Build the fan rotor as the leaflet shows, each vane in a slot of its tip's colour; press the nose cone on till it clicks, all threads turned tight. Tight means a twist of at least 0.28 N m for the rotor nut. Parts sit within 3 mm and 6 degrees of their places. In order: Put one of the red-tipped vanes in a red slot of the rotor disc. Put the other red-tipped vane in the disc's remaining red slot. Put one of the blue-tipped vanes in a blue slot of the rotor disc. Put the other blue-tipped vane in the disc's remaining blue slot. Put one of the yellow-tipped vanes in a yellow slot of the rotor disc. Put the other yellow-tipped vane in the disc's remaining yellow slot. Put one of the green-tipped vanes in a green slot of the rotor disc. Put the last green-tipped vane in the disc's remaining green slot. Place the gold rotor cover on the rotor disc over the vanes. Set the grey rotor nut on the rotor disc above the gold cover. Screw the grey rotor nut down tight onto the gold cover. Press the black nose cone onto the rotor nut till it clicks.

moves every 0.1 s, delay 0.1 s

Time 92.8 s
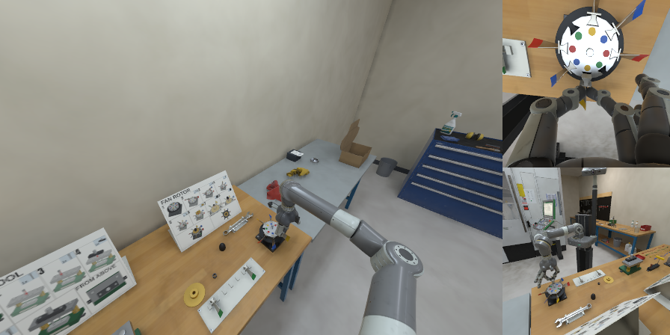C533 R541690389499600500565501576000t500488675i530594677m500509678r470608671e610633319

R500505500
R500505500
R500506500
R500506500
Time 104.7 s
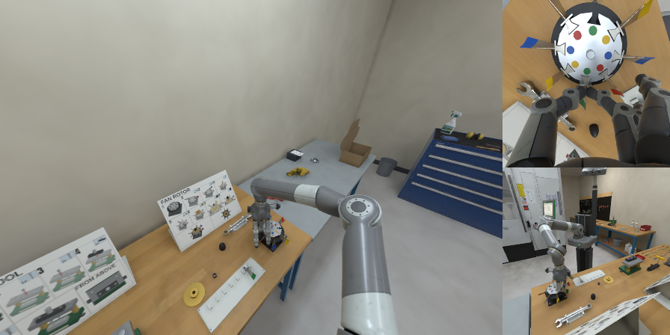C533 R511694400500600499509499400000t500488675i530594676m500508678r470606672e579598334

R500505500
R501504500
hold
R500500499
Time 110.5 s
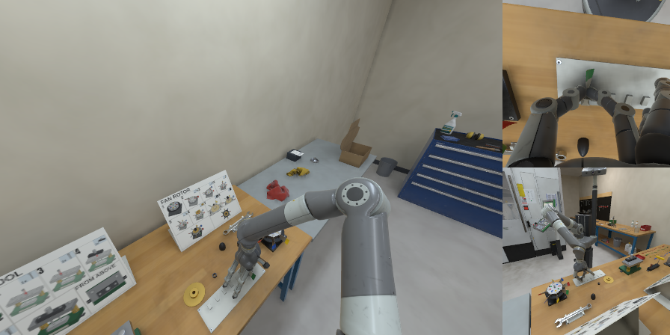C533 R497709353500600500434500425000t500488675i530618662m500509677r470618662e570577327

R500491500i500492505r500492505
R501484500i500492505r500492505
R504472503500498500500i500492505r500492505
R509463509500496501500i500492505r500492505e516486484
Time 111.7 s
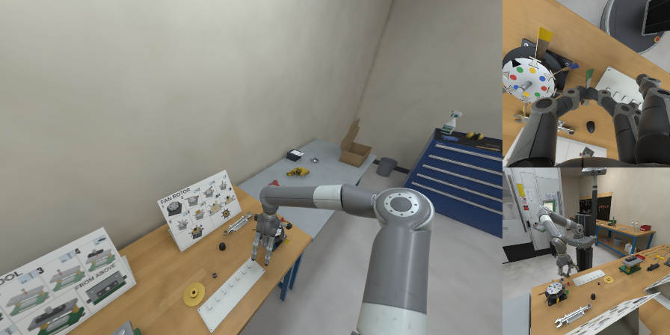C533 R520686375497600494469493405000t500489675i530595676m500509677r470595676e591581319

R534495535498483500500
R533496534498483500500
R532497533498485500500
R530500531498488500500e498520510
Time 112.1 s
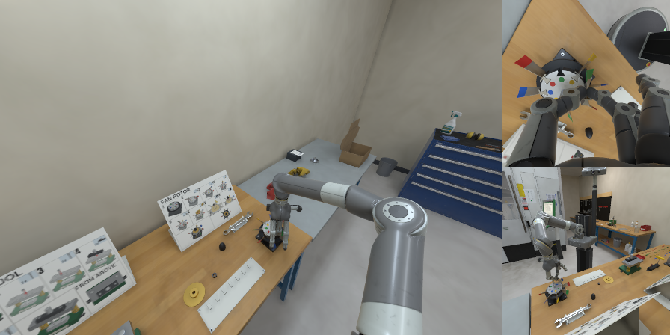C533 R535684391498599489495489401000t500489675i530595676m500509677r470594676e595591323

R523506523500493499500e499518508
R514512514501497499500
R506510506
R501506502
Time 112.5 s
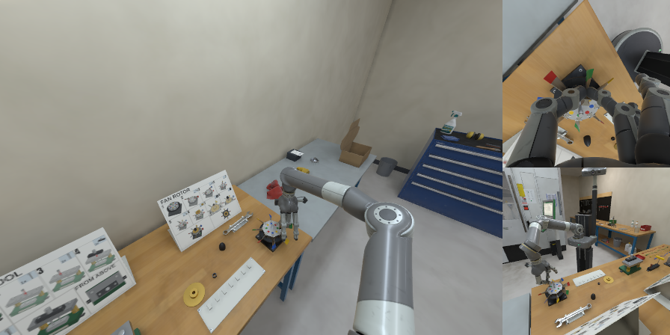C533 R545686401499599486508487401000t500489675i530595676m500509677r470594676e594599326

hold
hold
hold
hold
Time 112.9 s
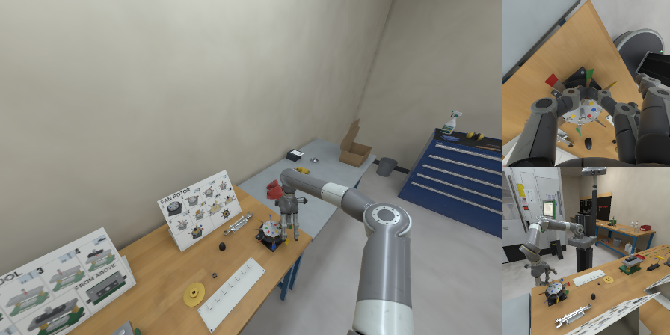C533 R545688402500599487507487401000t500489675i530595676m500509677r470594676e594599327

R499501500502500500500
R499502500504499500500
R499503499
R500504500501500499500
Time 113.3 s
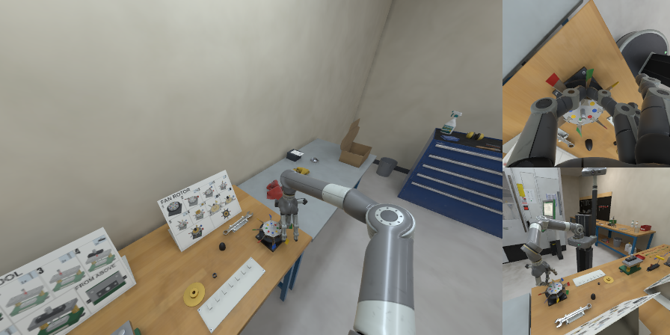C533 R545689402500600491508491401000t500489675i530595676m500509677r470594676e595599326

R500505500
R499505500
R500505500
R500505500
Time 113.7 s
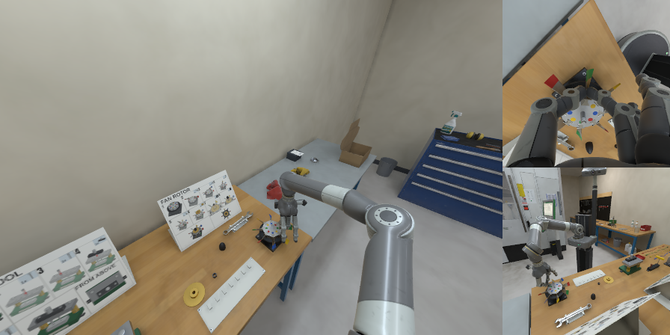C533 R545691402501600491508491401000t500489675i530595676m500509677r470594676e595600326

R500505500
R500505499
R500505500
R500505500
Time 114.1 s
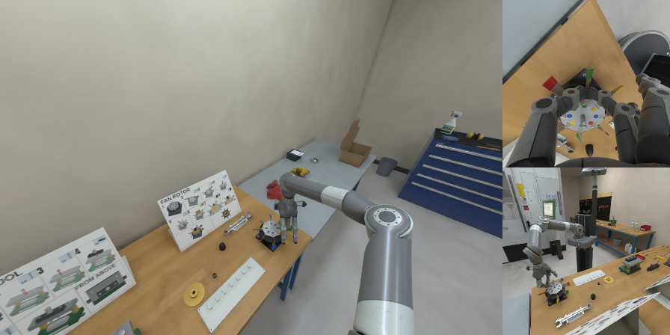C533 R545693402501600491508491401000t500489675i530595676m500509677r470594676e595601326

R499506500
R500505500
R500503500
hold
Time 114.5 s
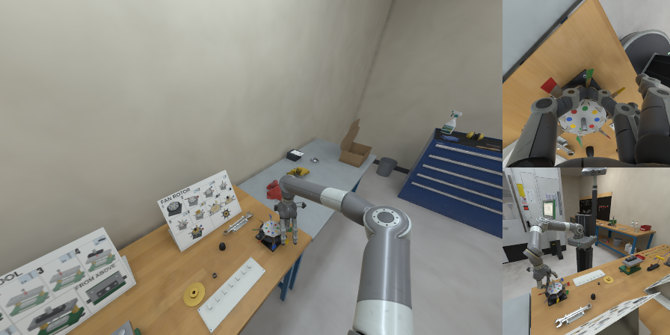C533 R545696402501600491508491401000t500489675i530595676m500509677r470594676e595602327

hold
hold
Rt500508497m500488495
Rt500501500m500499500
Rt500498500m500501500
Rt500497500m500502500
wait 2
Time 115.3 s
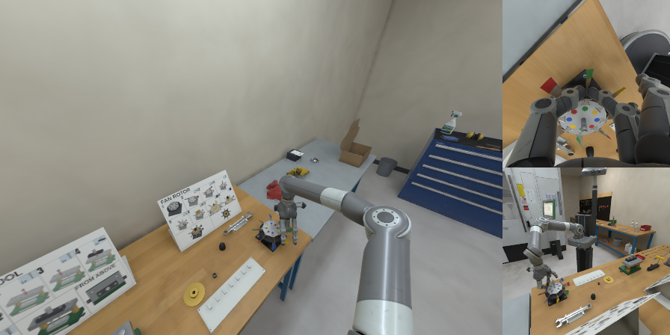C533 R545696402501600491508491401001t500487675i530595676m500511678r470594676e595602327

hold
hold
R500497500
R500492500e502499498
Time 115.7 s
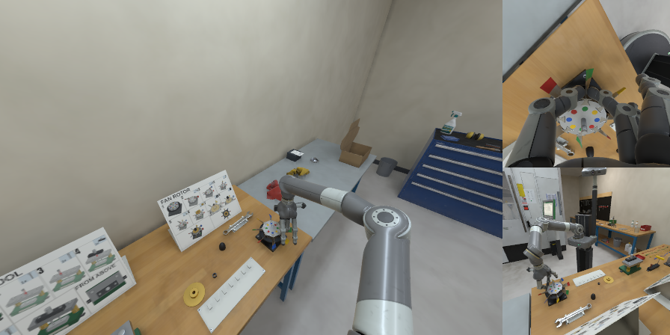C533 R545696402501600491508491401003t500485675i530595676m500512678r470594676e595602327

R500483499t500499500i500514492m500502500r500514493
R500474499i500519489r500520489
R495467497t500498500i500520488r500522486
R488467492i500517488m500502500r500516489e496480495
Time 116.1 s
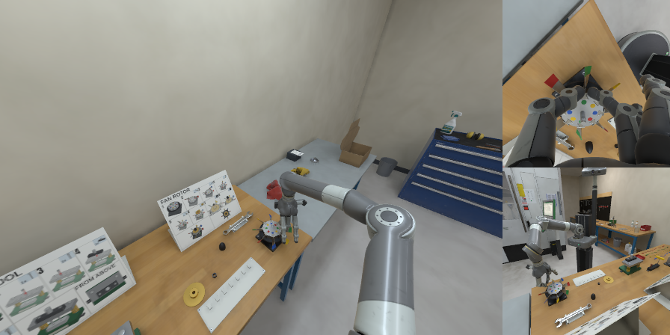C533 R545689401501600491508491401005t500485675i530605671m500513678r470605671e595598325

R485474490i500512491r500512491
R488485492r500507494
R492494496i500504497r500503497
Rr500502498
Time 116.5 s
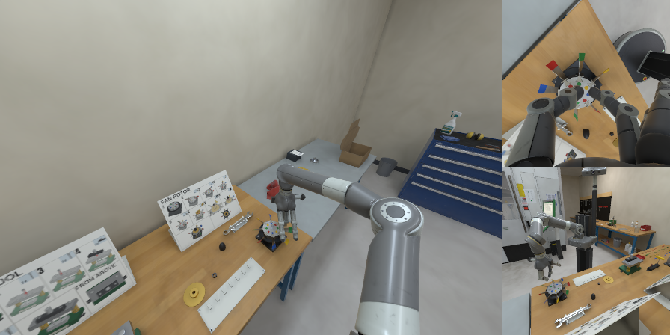C533 R540678398501600491508491401008t500483675i530623658m500515678r470623659e594591324

R500500499
hold
Ri500502498
Rt500496502m500504502
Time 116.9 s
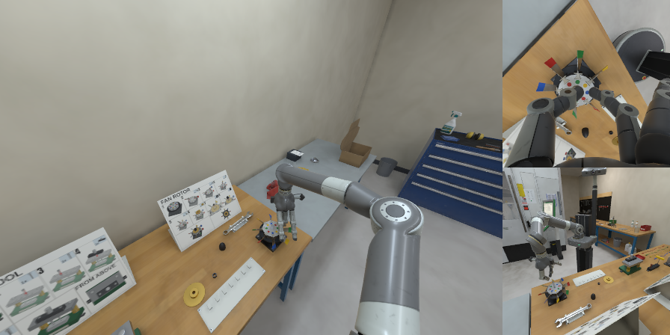C533 R539677397501600491508491401008t500483675i530623659m500515678r470625657e593591323

Rt500478507m500522506
Rt500452508m500549507
Rt500439502i500503497m500564500
Rt500445495m500555494
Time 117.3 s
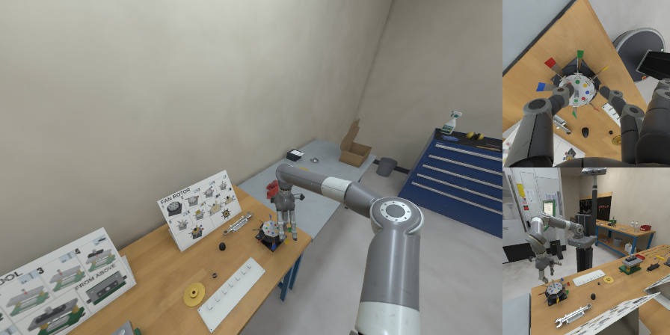C533 R539677397501600491508491401068t500455684i530623659m500547686r470625657e593591323

hold
Rt500479493
Rt500490496
hold
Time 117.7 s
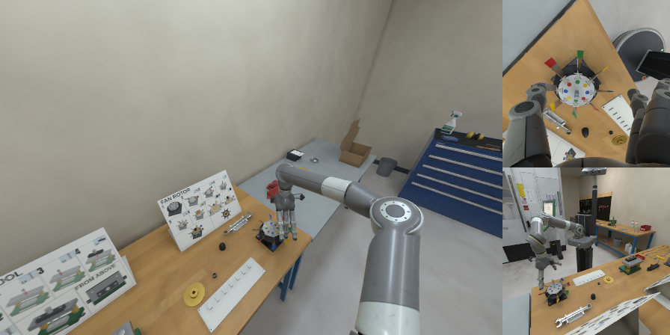C533 R539677397501600491508491401152t500411677i530623659m500590678r470625657e593591323

R499497499t500506499i500502498m500492500
R496491498t500511500m500488500
R488488492500497500500t500511499m500489499
R475490483500492501500t500509499m500490499
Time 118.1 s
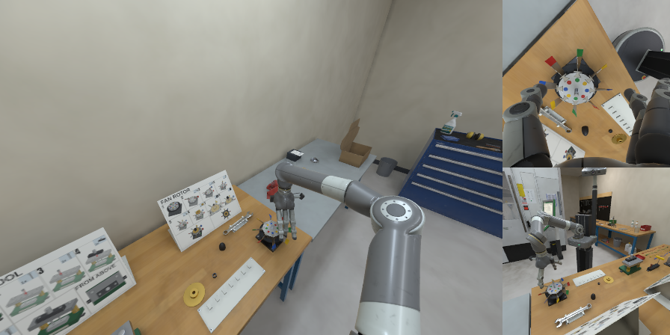C533 R538675397501600491508491401140t500417677i530622660m500580679r470625657e593589323

R465495478501484500500t500507499m500489499e495498502
R461502475501475500500t500506500m500488500
R460507474500468501500t500506500m500488500
R462508475500466501500t500507500m500487500e494513510
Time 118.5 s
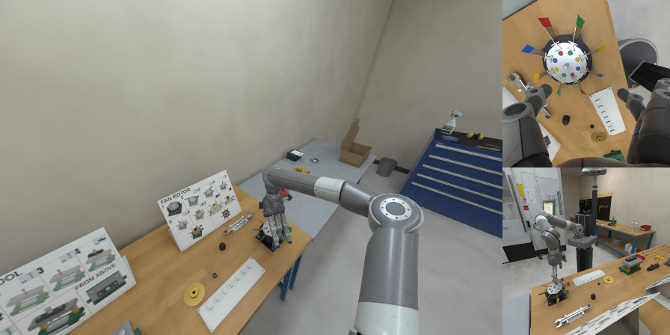C533 R522674387503600493538492408118t500426676i530622660m500567678r470625657e591588324

R463509475501465500500t500508500m500487500e493517512
R462509475501465501500t500508500m500487500e490517513
R462509475500465501500t500509500m500487498e489518513
R463509475500465501500t500509500m500488493e487520514
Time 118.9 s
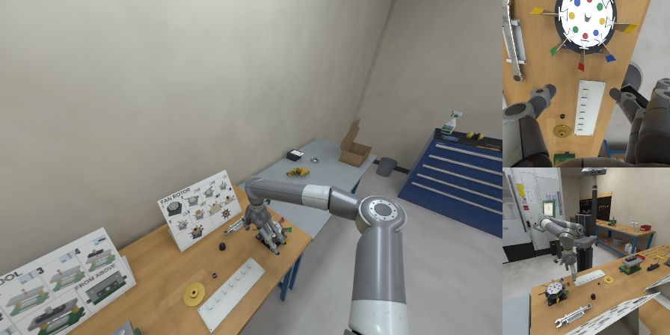C533 R508677377505600496576493436097t500433676i530622660m500554678r470625657e587594328

R463510476500466501500t500510500m500488487e485521514
R463509476500466502500t500510500m500489485e483522514
R463509475500465502500t500510500m500496493e480522514
R463509475500465501500t500510498m500497494e480522513
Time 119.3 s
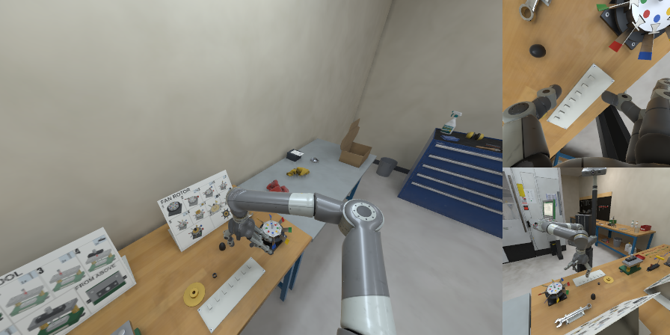C533 R491681366505600499599495485071t500443676i530621660m500537665r470625657e581603335

R463510475500465501500t500511492e476524513
R462509475500466502500t500512487m500499498e475525512
R463509475499466502500t500512484e472526511
R464509475499465501500t500508495i500502498m500496499r500498502e469526510
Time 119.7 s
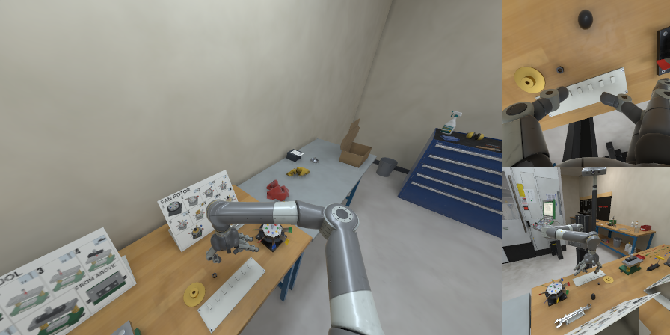C533 R472686353503600501589497545052t500458667i530622660m500534660r470625657e570614341

R463510475499465501500t500498501i500503497m500501500r500500501e469525508
R462510475499466502500t500499498m500501500e467525506
R463510475499466501500t500501498m500499500
R464510476500466501500t500504499i500501499m500491497r500497503e463526502
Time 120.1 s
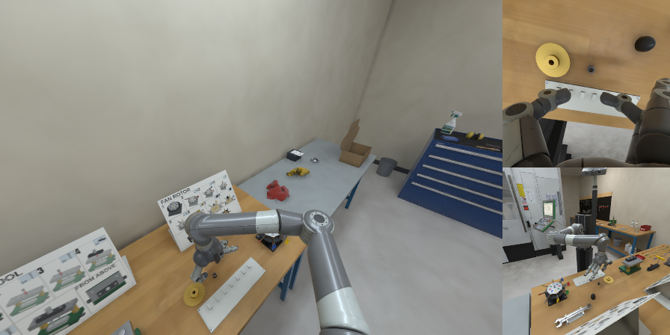C533 R458690344502600501558498581048t500462663i530621661m500533660r470625657e555625344

R465515477500469501500t500500498i500504496m500501500r500501499e467530500
R467522478499474501500t500500498m500503501e467531497
R475525483499482501500e475528496
R485526490500490501500i500503497e487525496
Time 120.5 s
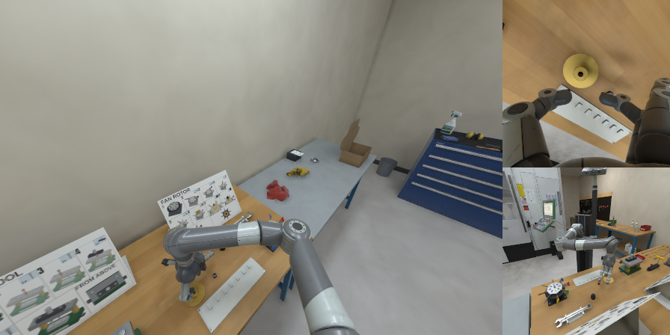C533 R440699332501600500511500599045t500464659i530620661m500533660r470624657e539637344

R494520496500496501500t500500499e496519497
R499511499e500511498
R500505500i500503497
R501502500i500503497
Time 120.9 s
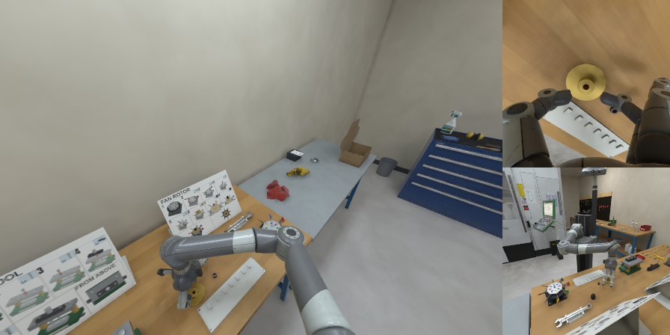C533 R438705330501600500504500600046t500464658i530618662m500534660r470625657e535644343

Ri500503497
Ri500504497
hold
R500502500
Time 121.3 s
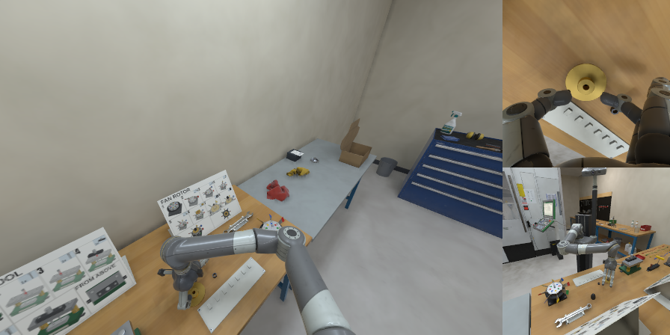C533 R438706330500600500505500600046t500464658i530617663m500534660r470625657e535645343

R500506500i500505496
R501511500i500505496
R501516501i500504496
R501517500e503515497
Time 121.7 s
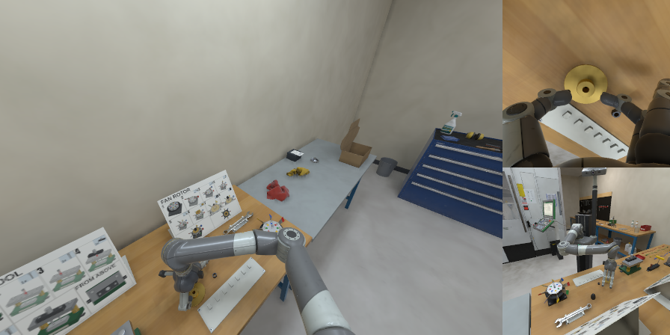C533 R438710331501600500505500600046t500464658i530623659m500534660r470625657e535646342

R500515500i500503497e500516496
R500511500i500503497e500511497
R500506500e501504499
hold
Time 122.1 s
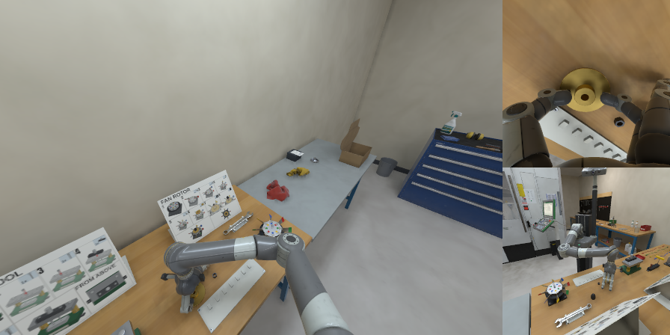C533 R438716331501600500505500600046t500464658i530621660m500534660r470625657e536652341

hold
Rt500503500m500496500
Rt500504500m500495500
Rm500495500
Rt500506500m500495500
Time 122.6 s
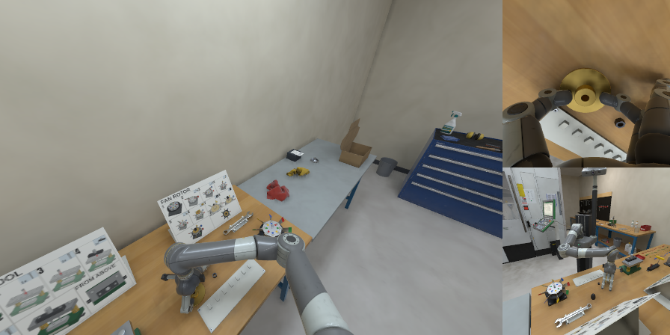C533 R438716331500600500505500600044t500465658i530621661m500532660r470625657e536652341

Rt500505500m500495500
Rt500505500m500495500
Rt500499500m500495500
Rt500501499m500496498r500499501
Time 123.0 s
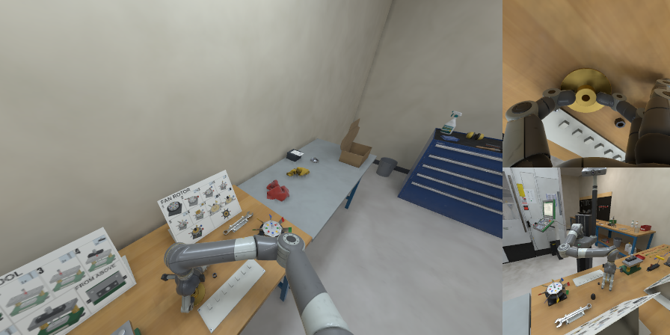C533 R438716331500600500505500600032t500470658i530621661m500526660r470625657e536652341

Rt500505497i500501499m500489495r500496504
Rt500511495i500497503m500484491r500493506
R500499500t500511495i500493505m500483491r500491507
R500494500t500513495i500492506m500482492r500490508
R502487501i500492505r500493505
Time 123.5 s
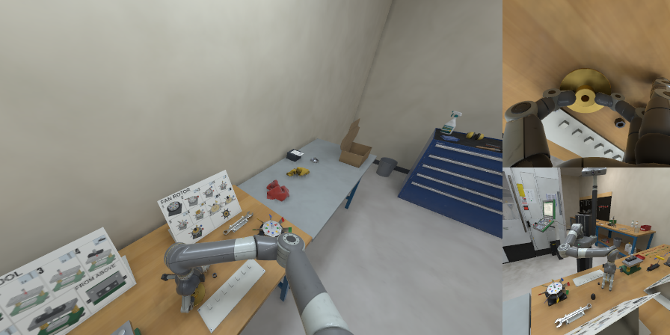C533 R438716331500600500505500600029t500471657i530615665m500523659r470614666e536652341

R509478506i500492505r500497502e509486504
R518471514i500492505m500481491r500498501e517483505
R527473521i500492505r500497502e526485504
R533479526500499500500i500492504r500496502
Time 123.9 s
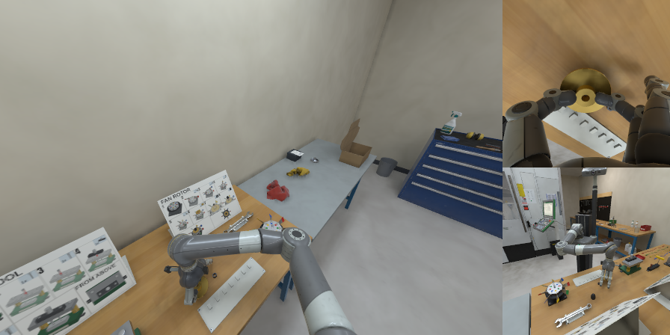C533 R443705335500600500505500600028t500472657i530606671m500524660r470609670e540647343

R537484528
R538486529i500496502r500497502e537495498
R538488529500499499500i500496502r500495502e535498496
R538489529e533497495
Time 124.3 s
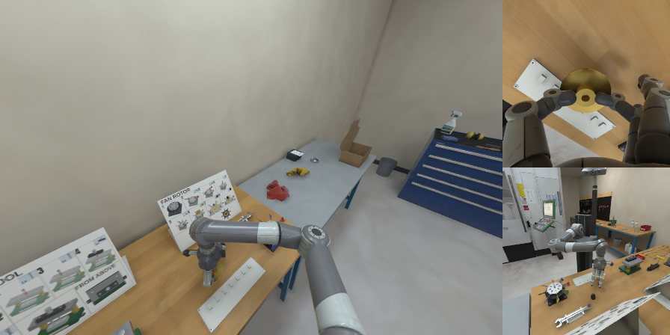C533 R460699347499600500504500600028t500472658i530598675m500524660r470605672e556643343

R538488530e530494495
R538488530500499499500i500498500r500495502e529495494
R537488529e527496493
R537488529e527496492
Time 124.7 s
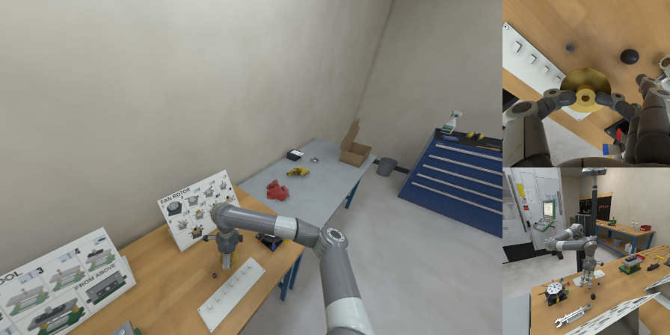C533 R477693361500600500502500600028t500472658i530594676m500524660r470598675e570642340

R538489529500499500500e524496492
R538488529e522496492
R538488529e518496493
R537488529500499499500e517496493
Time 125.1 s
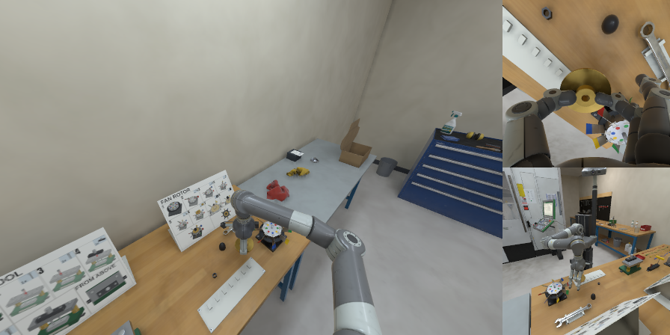C533 R493688374499600500501500600028t500472658i530594676m500524660r470596676e581641336

R538488530e514496494
R538489530e513497494
R538489529e511496495
R538489529e510497495
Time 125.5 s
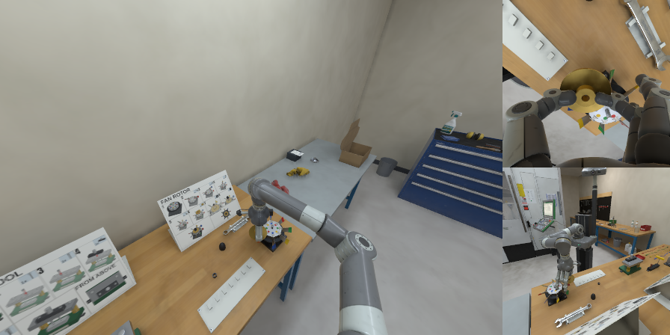C533 R510684387500600500500500600028t500472658i530594676m500524660r470596676e588640333

R536493528501499500500
R533500525
R525508519
R514514511
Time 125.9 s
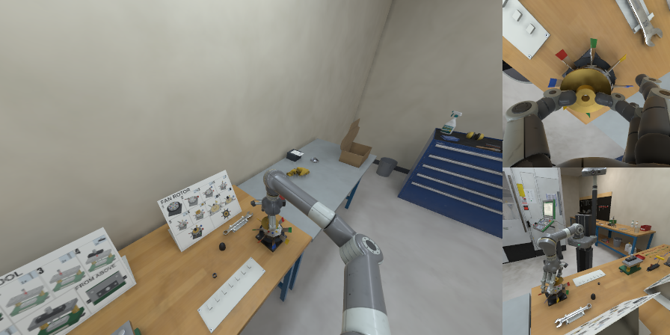C533 R526682399499600500499500600028t500472658i530594676m500524660r470596676e592640331

R505512504
R501506501
R500502500e498506500
R500501499
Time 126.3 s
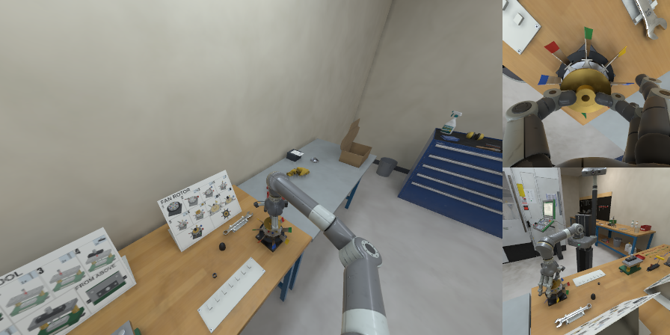C533 R528686401500600500499500600028t500472658i530594676m500524660r470596676e592644331

hold
hold
hold
R500500500
R501501500
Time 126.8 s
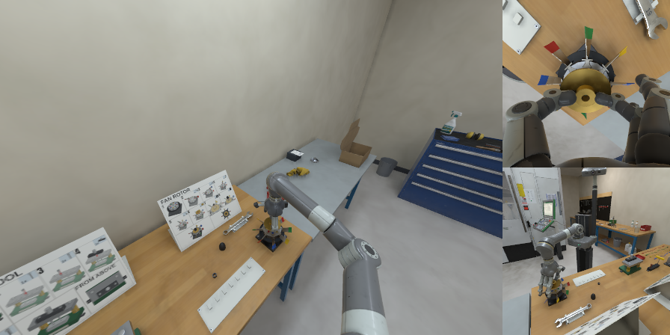C533 R528687401500600501499499600028t500472658i530594676m500524660r470596676e592645330

R501502500
R500503500
R500504500
R500504500
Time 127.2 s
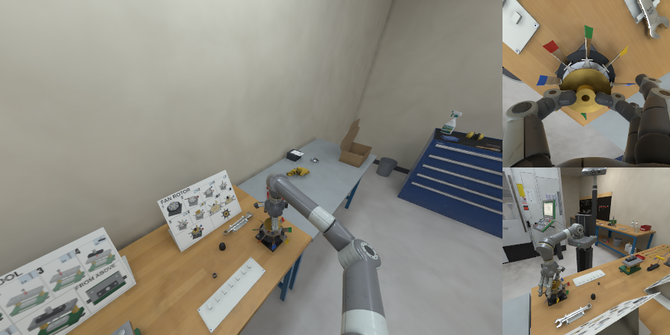C533 R528688401500600500499500600028t500472658i530594676m500524660r470596676e592646330

R500504500
R500504500
R500504500
R500504500
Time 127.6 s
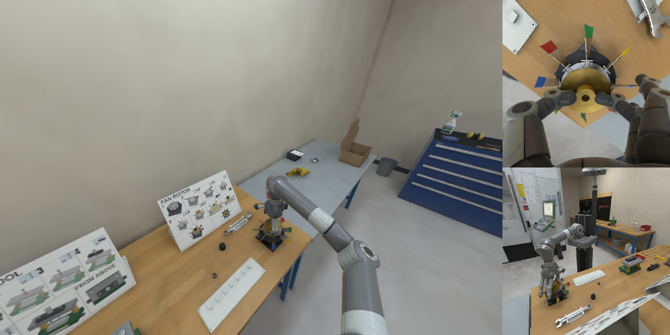C533 R528690401500600500499500600028t500472658i530594676m500524660r470596676e592647330

R500504500
R500505500
R500505500
R500504500
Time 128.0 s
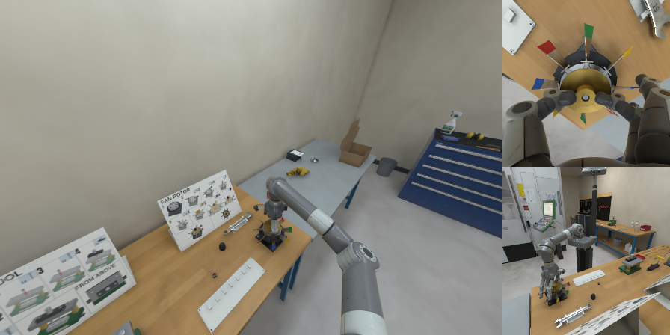C533 R528692401500600500499500600028t500472658i530594676m500524660r470596676e592649330

R500504499
R500504499
R500504500
R500504500e498507499
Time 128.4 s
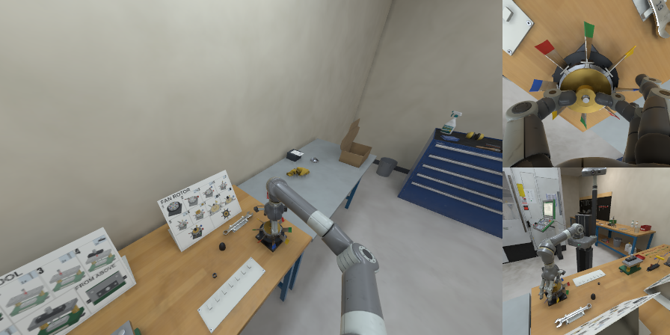C533 R528694401500600500499500600028t500472657i530594676m500524660r470596676e592650329

hold
hold
R500500500
hold
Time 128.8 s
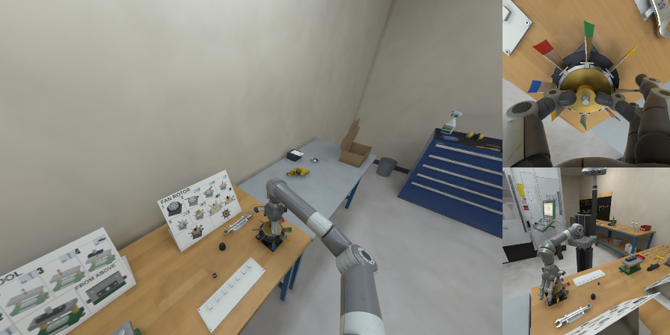C533 R528695401500600501499499600028t500472657i530594676m500524660r470596676e591652329

hold
hold
hold
Rt500506498m500490496
R500498500t500501500m500499500
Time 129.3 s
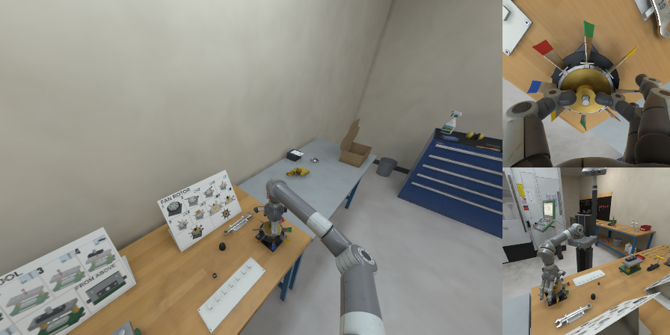C533 R528695401500600500499499600028t500472658i530594676m500524660r470596676e591652329

Rt500498500m500501500
R500498499t500497500m500502500
R500494499t500496499m500503499
R500487500t500495500i500509496m500505499r500508496
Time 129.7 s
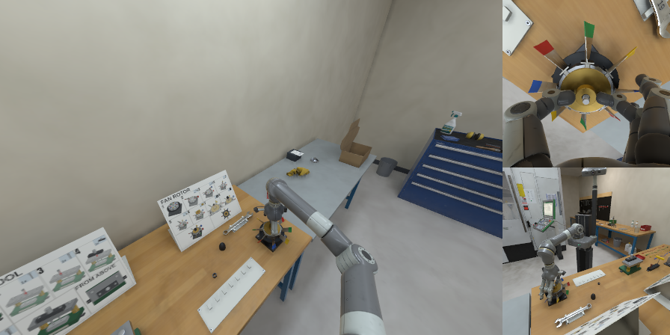C533 R528695401500600500499500600034t500470658i530594676m500527661r470596676e591652329

R499474499500499500500t500498500i500516492r500518490
R495463496500498500500i500521488m500503500r500520488e501472506
R483464488500494500500i500519488r500518488
R471474480500489500500i500514490r500512491
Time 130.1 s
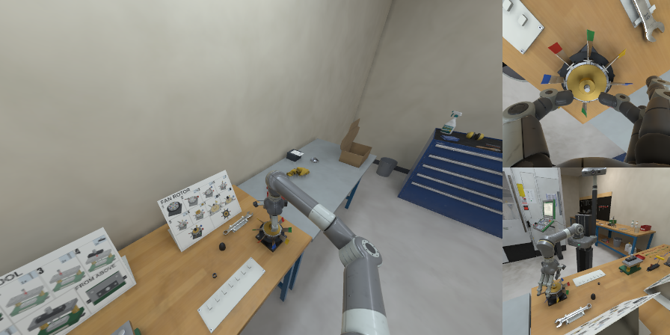C533 R526682400500600501496499600041t500467658i530612667m500531660r470614666e592643331

R464491474500487500500i500509493r500508493
R460506472501486500500e487508506
R460515472501485500500i500502498e485518505
R461518472500484500500r500502499e483520505
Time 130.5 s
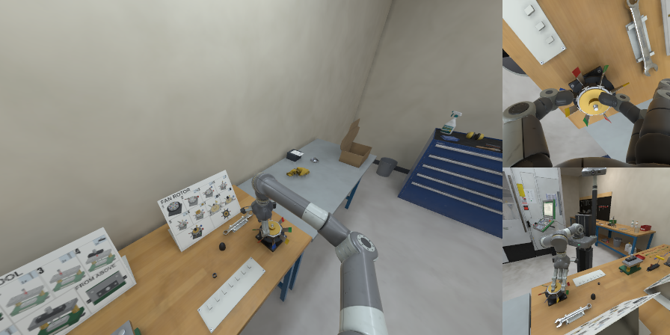C533 R510680388500600503476497597041t500467658i530623658m500531660r470623658e589640333

R461519472500484501500i500502498e483520504
R461519472500485501500e480521504
R461518472501485501500e478521504
R461519472501485501500e477521503
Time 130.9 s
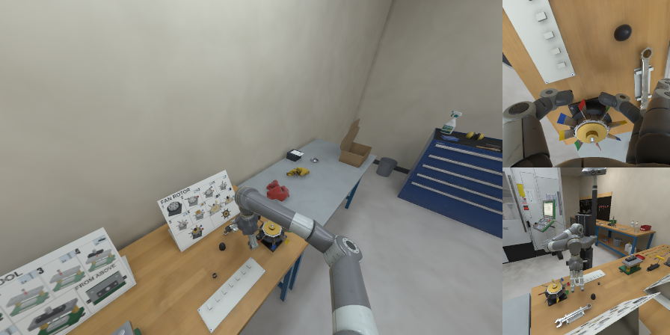C533 R493688376499600503453497588041t500467658i530622659m500531660r470625657e581648335

R461519472501485501500e475522502
R461518472500485501500i500503497e473523501
R461519471500484501500e470521501
R462519472501485501500
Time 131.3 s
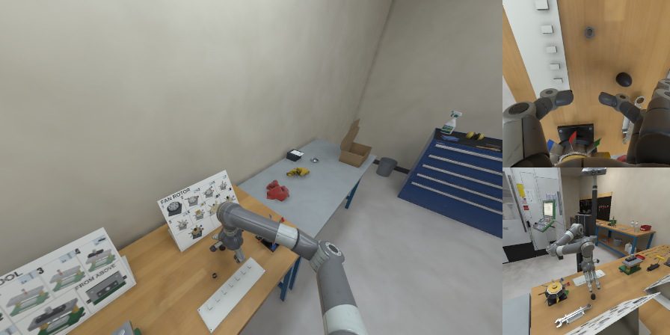C533 R475697363497600503434495575041t500467658i530622659m500531660r470625657e569658336

R464519473501487501500e476511501
R467519476501489501500e478508501
R474518481500493501500e483504501
R482516487500497501500e490503500
